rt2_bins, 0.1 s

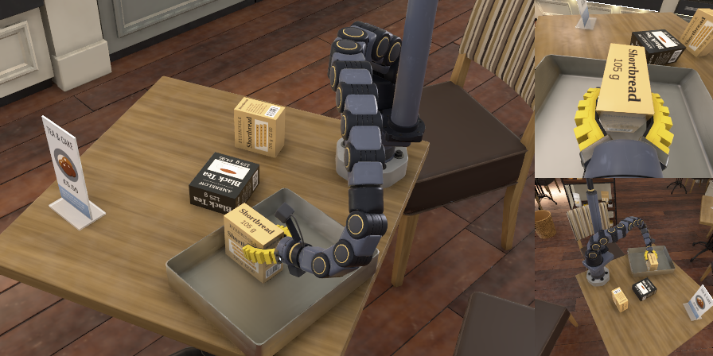R 231 337 830, 67 -64 -36, -69 -72 0, 54. Camera 194 1267 1776, 3 -76 -65, -100 -4 1

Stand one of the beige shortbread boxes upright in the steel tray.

0 128 128 128 128 128 128 126
